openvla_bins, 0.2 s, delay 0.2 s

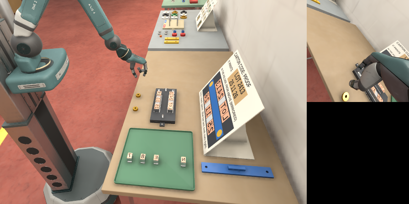R -74 -150 1066, 5 77 63, 97 -19 16, 17, tips 15 24 124, 15 70 125, 6 43 74. Base. Camera 671, -5 -77 -63

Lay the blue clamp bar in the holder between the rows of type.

128 128 128 128 128 128 45 128 128 128 128 128 128 128 128 128 137 128 128
